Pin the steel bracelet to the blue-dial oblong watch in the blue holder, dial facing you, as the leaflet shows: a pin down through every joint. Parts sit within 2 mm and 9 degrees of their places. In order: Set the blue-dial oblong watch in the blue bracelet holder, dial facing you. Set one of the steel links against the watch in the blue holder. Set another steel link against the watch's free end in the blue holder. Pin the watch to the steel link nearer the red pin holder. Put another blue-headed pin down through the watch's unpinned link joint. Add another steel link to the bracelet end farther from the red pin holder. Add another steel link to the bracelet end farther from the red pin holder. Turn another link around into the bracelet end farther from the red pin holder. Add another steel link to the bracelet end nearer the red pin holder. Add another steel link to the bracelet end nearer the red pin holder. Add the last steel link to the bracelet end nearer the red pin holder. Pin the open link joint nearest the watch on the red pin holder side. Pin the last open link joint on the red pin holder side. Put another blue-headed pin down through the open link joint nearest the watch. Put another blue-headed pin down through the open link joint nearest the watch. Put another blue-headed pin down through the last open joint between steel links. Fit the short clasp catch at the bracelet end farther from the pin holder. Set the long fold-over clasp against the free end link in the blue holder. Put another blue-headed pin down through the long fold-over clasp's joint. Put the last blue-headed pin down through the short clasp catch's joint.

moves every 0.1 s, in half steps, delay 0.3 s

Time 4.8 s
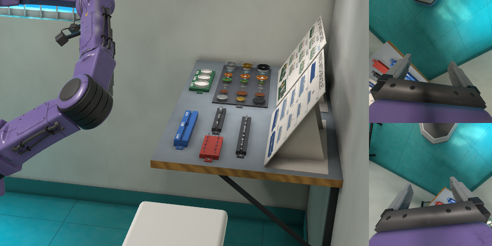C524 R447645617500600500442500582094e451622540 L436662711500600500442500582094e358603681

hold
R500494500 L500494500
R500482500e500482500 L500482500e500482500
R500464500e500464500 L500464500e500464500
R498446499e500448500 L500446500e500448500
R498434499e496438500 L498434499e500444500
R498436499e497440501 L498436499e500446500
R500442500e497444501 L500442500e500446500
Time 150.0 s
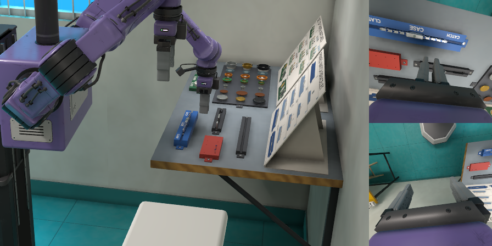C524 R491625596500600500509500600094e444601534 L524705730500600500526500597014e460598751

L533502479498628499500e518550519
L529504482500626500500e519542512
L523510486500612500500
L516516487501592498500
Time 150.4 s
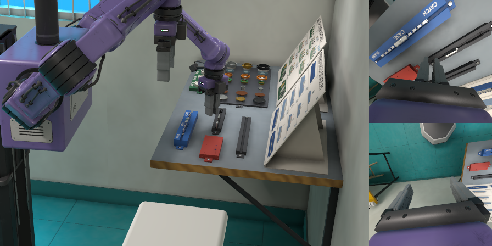C524 R491625596500600500509500600094e444602534 L530705726500600500585500552014e464607755

L509524493499558497500
L503528497498528499500
L500522500
hold
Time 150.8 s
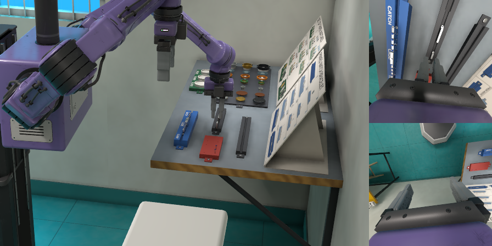C524 R491625596500600500509500600094e444601534 L534707723500600500600500491014e467613757

hold
hold
hold
hold
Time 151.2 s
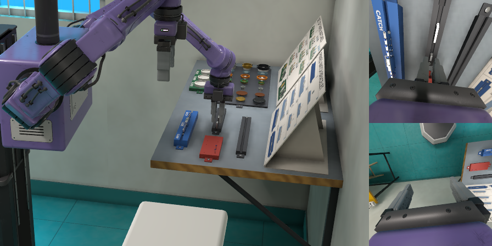C524 R491625596500600500509500600094e444601534 L534710723500600500599500484014e468616757

L500512500
L500524500
L500526500
L500518500
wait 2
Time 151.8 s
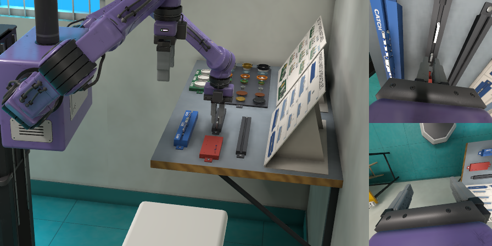C524 R491625596500600500509500600094e444601534 L534712723500600500599500484014e469616757

L500500500
L500500500500500500486
hold
hold
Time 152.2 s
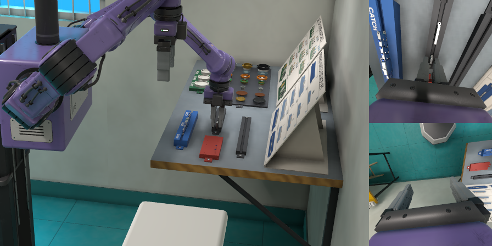C524 R491625596500600500509500600094e444601534 L534714723500600500599500484014e470617756

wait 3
L500478500
L499458502500496500500
L496444505500476500500e477476508
L489450511500448500500e475472507
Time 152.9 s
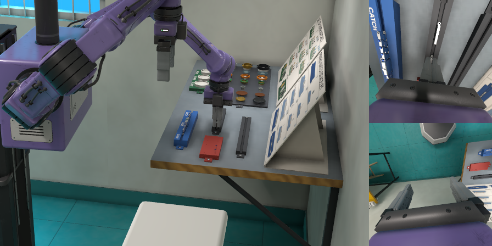C524 R491625596500600500509500600094e444601534 L534714723500600500599500484004e470617756

L481466518502414501500e474468504
L476482527502390501500e477464499
L470494531500378500500e476462496
L468496534500372500500e475460494
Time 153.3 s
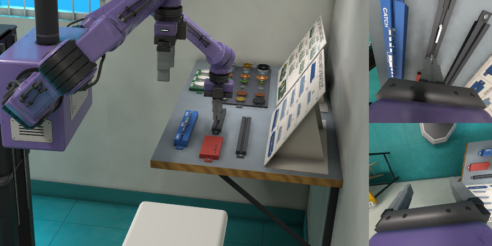C524 R491625596500600500509500600094e444602534 L533707724500600499600500496004e466614757

L465498535500372500500e474458489
L465498535499370502500e477456482
L465498535499370502500e482454477
L467498536499370502500e484452471
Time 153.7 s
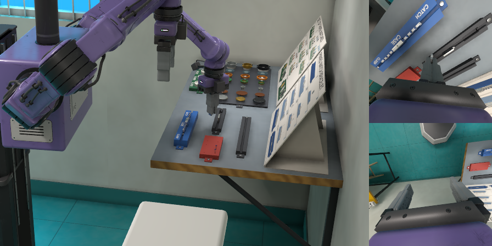C524 R491625596500600500509500600094e444601534 L529705729501600500580500559004e462607757

L467500536500372500500e486452466
L465502535502372501500e490456463
L465500535502372501500
L465500535500370500500
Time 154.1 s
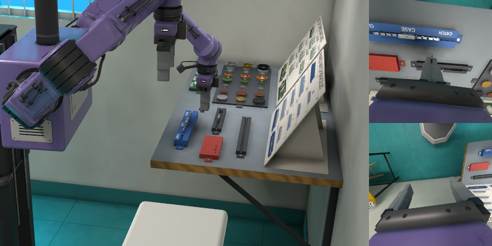C524 R491625596500600500509500600094e444601534 L523704735500600499516500599004e458599754

L468500534500370500500
L472504531500374500500e504470454
L479506524500390500500e510480461
L485512515500410500500e513490469
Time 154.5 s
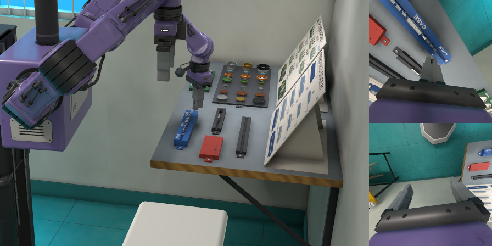C524 R491625596500600500509500600094e444601534 L517705741500600500444500583004e456592747

L492516509500444500500
L496520505500472500500
L500514500500492500500
L500508500
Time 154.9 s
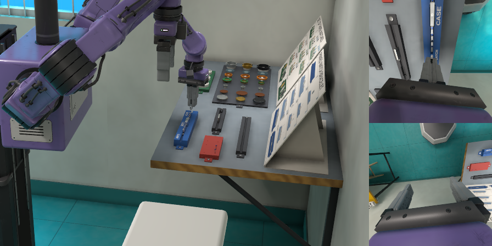C524 R491625596500600500509500600094e444601534 L513706745500600500404500529004e458588740

hold
hold
hold
L500508500
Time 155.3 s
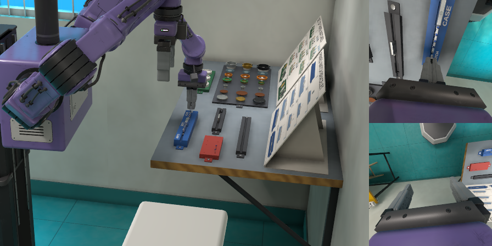C524 R491625596500600500509500600094e444602534 L513708746500600500401500516004e460588738

L500518500
L500524500
L501524498
L498518495
L499510493
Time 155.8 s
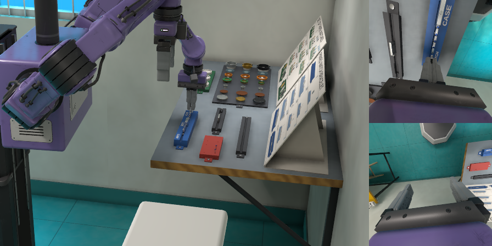C524 R491625596500600500509500600094e444602534 L513709746500600500401500517004e461589739

L498504488
L497504486
L497504488
L498504490
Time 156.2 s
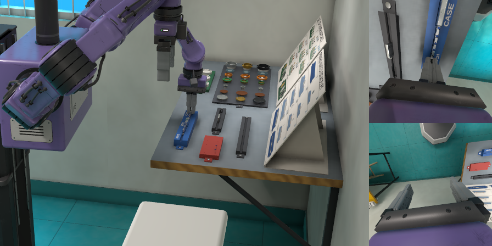C524 R491625596500600500509500600094e444601534 L513712745500600500401500517004e462590738

hold
hold
hold
L499504497499500502510
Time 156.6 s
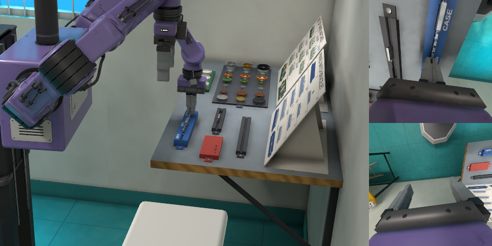C524 R491625596500600500509500600094e444602534 L512712744500600500401500517004e463590737

hold
hold
hold
hold
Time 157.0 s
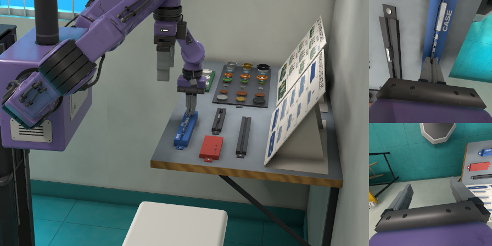C524 R491625596500600500509500600094e444602534 L512713743500600500401500517014e463590737

hold
L500476500
L500456500500504500500
L505452498500524500500
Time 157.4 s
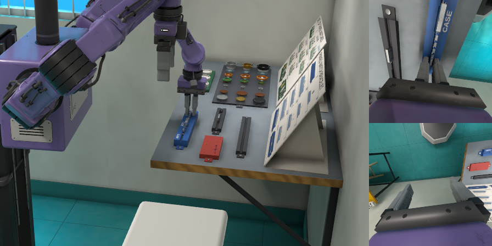C524 R491625596500600500509500600094e444602534 L512713743500600500401500517014e463590737

L510466498500552500500
L519482495500586500500e481514544
L529492497500610500500
L536496496500622500500
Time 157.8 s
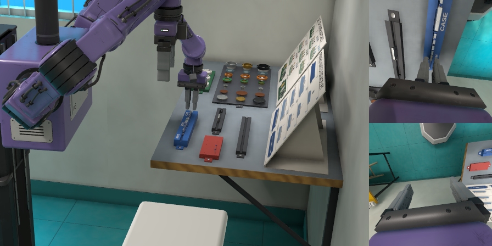C524 R491625596500600500509500600094e444601534 L513707743500600500403500524014e460587737

L537498494500628500500
L538498492500628500500e498550560
L538498492500628500500
L539500495498628499500
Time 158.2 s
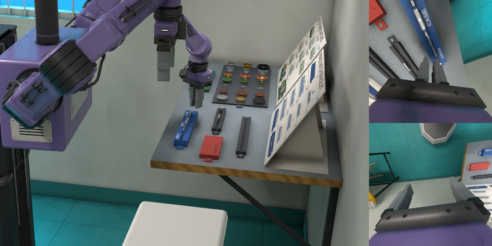C524 R491625596500600500509500600094e444602534 L517705742500600500436500577014e457591745

L538502497498628499500
L539502495500630500500e508556538
L540500493501630498500
L540500493501628498500
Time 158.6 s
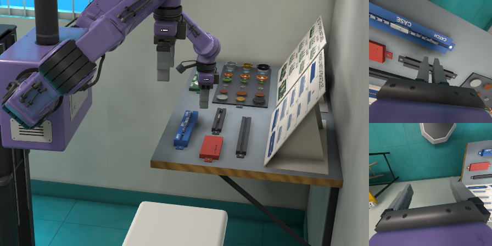C524 R491625596500600500509500600094e444602534 L524705741500600500507500600014e458600754

L537500494500628500500
L535502495500628500500e518546514
L533504494500626500500
L526510496498612499500
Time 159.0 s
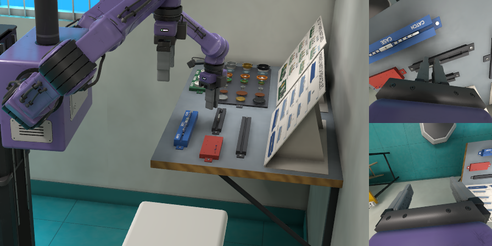C524 R491625596500600500509500600094e444602534 L531705740500600500574500567014e460609760

L519516497499592497500
L509524499501558498500
L503528499501528498500
L500522500
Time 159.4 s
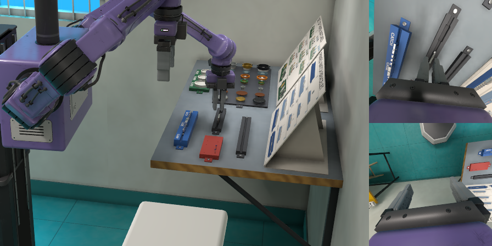C524 R491625596500600500509500600094e444601534 L536706739499600500600501502014e463616761

hold
L500502500500500500500
hold
hold
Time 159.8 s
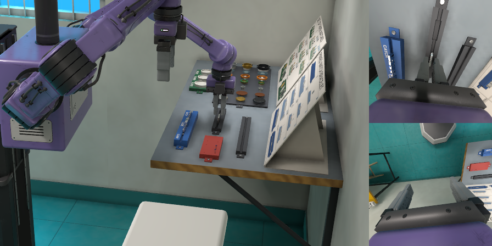C524 R491625596500600500509500600094e444601534 L537710739500600500599500484014e464619762

L500512500
L500522500
L500526500
L500518500
L500510500
hold
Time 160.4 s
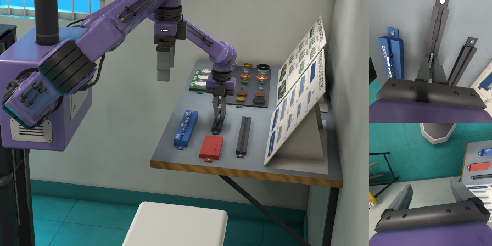C524 R491625596500600500509500600094e444601534 L537712739500600500599500484014e465619761

hold
L500500500500500500486
hold
hold
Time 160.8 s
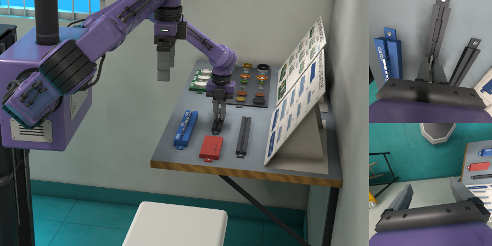C524 R491625596500600500509500600094e444601534 L537715739500600500599500484014e466620761

hold
L500496500
L500476500
L497456497e483490508
L490446487
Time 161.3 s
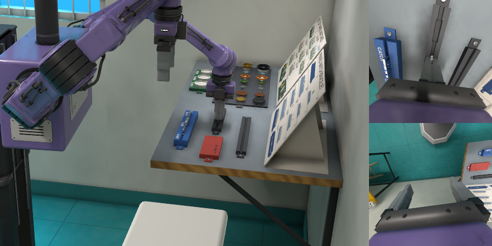C524 R491625596500600500509500600094e444601534 L537715739500600500599500484004e466620761

L479448474
L464464452
L448480432
L437492417
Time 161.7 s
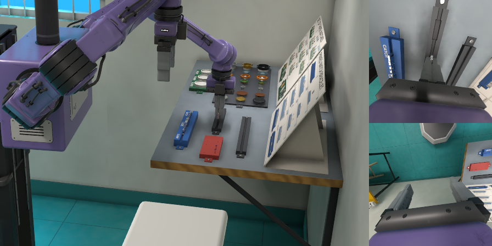C524 R491625596500600500509500600094e444602534 L536709739500600500599500484004e464619762

L432494410e488478497
L430496409e493480495
L431498408
L431502408
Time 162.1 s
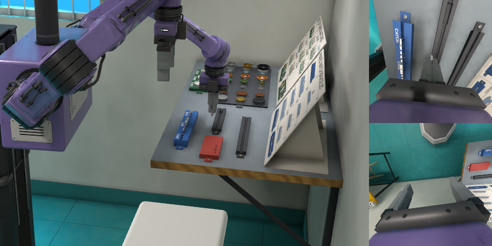C524 R491625596500600500509500600094e444602534 L529704729500600500599500484004e460614762

L430504409
L432504415
L440504422e516478472
L454508439
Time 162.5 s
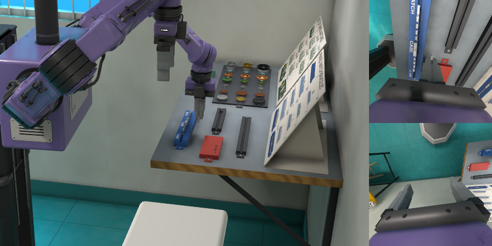C524 R491625596500600500509500600094e444601534 L517704713500600501599500484004e460610760

L468514458
L482520477
L493520491
L499514497
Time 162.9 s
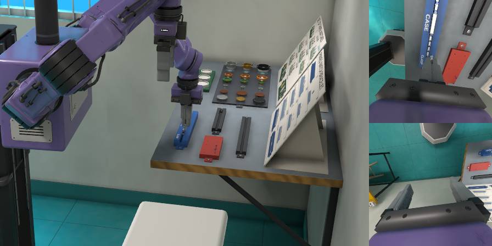C524 R491625596500600500509500600094e444601534 L507705699500600501599500484004e463606755

hold
hold
hold
hold
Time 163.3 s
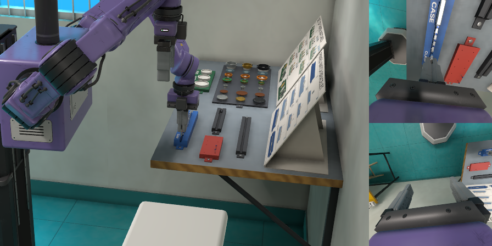C524 R491625596500600500509500600094e444601534 L504708697500600500599500484004e465606753

L500508500
L500516500
L500524500
L500524500
L498518504
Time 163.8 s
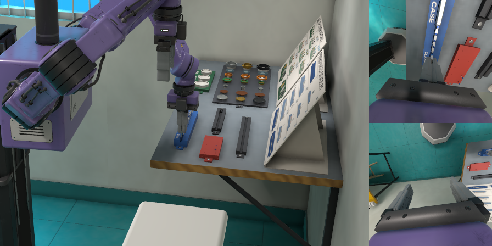C524 R491625596500600500509500600094e444601534 L504709697500600500599500484004e465606753

L501510507
L502504512
L501502513
L501502513
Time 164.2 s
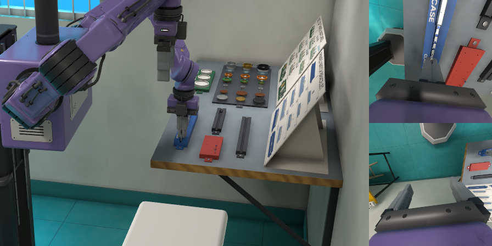C524 R491625596500600500509500600094e444601534 L504713697500600500599500484004e467607752

L502502512
hold
hold
hold
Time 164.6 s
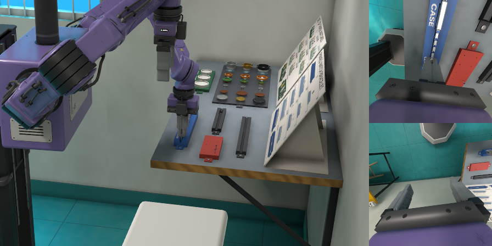C524 R491625596500600500509500600094e444601534 L505713699500600500599500484004e466607754

L501502503500500500510
hold
L500500500
hold
